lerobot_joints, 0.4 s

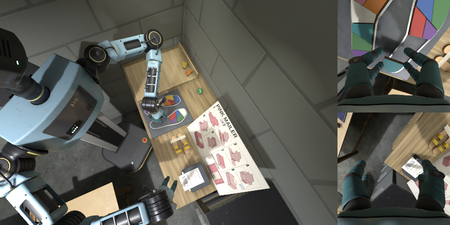R joints 77 23 -70 75 -106 100 138, 552 -113 238, 0 0 -100, 0 100 0, 112, tips 19 -66 131, 19 66 131, -19 66 131, -19 -66 131. L joints 58 66 -95 131 52 -78 -124, 315 234 66, 4 9 -99, 96 -26 1, 40, tips 19 28 131, 19 -28 131, -19 -30 131, -19 31 131. Torso joints 796. Base. Camera 561 -11 975, -20 30 -93, 89 45 -5
{"right_j1.pos": 76.6, "right_j2.pos": 22.9, "right_j3.pos": -70.1, "right_j4.pos": 74.6, "right_j5.pos": -106.0, "right_j6.pos": 100.4, "right_j7.pos": 138.0, "right_grip.pos": 100, "right_thumb_x.pos": 18.6, "right_thumb_y.pos": -65.9, "right_thumb_z.pos": 131.2, "right_index_x.pos": 18.6, "right_index_y.pos": 65.7, "right_index_z.pos": 131.2, "right_middle_x.pos": -18.6, "right_middle_y.pos": 65.7, "right_middle_z.pos": 131.2, "right_ring_x.pos": -18.6, "right_ring_y.pos": -65.7, "right_ring_z.pos": 131.2, "left_j1.pos": 57.6, "left_j2.pos": 66.1, "left_j3.pos": -95.0, "left_j4.pos": 130.6, "left_j5.pos": 52.2, "left_j6.pos": -77.8, "left_j7.pos": -124.1, "left_grip.pos": 36, "left_thumb_x.pos": 18.6, "left_thumb_y.pos": 28.3, "left_thumb_z.pos": 130.9, "left_index_x.pos": 18.6, "left_index_y.pos": -27.9, "left_index_z.pos": 131.3, "left_middle_x.pos": -18.6, "left_middle_y.pos": -30.3, "left_middle_z.pos": 131.2, "left_ring_x.pos": -18.6, "left_ring_y.pos": 30.6, "left_ring_z.pos": 131.3, "t1.pos": 795.7, "forward.pos": 0.0, "left.pos": 0.0, "turn_left.pos": 0.0}

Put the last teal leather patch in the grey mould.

{"right_j1.pos": 76.6, "right_j2.pos": 23.0, "right_j3.pos": -70.1, "right_j4.pos": 74.7, "right_j5.pos": -106.0, "right_j6.pos": 100.4, "right_j7.pos": 138.1, "right_grip.pos": 100, "right_thumb_x.pos": 18.6, "right_thumb_y.pos": -65.8, "right_thumb_z.pos": 131.2, "right_index_x.pos": 18.6, "right_index_y.pos": 65.7, "right_index_z.pos": 131.2, "right_middle_x.pos": -18.6, "right_middle_y.pos": 65.7, "right_middle_z.pos": 131.2, "right_ring_x.pos": -18.6, "right_ring_y.pos": -65.7, "right_ring_z.pos": 131.2, "left_j1.pos": 56.8, "left_j2.pos": 58.3, "left_j3.pos": -96.8, "left_j4.pos": 128.3, "left_j5.pos": 49.6, "left_j6.pos": -79.6, "left_j7.pos": -126.6, "left_grip.pos": 36, "left_thumb_x.pos": 18.6, "left_thumb_y.pos": 28.4, "left_thumb_z.pos": 130.9, "left_index_x.pos": 18.6, "left_index_y.pos": -27.9, "left_index_z.pos": 131.4, "left_middle_x.pos": -18.6, "left_middle_y.pos": -9.8, "left_middle_z.pos": 125.8, "left_ring_x.pos": -18.6, "left_ring_y.pos": 9.1, "left_ring_z.pos": 125.8, "t1.pos": 795.8, "forward.pos": 0.1, "left.pos": -0.1, "turn_left.pos": 0.0}
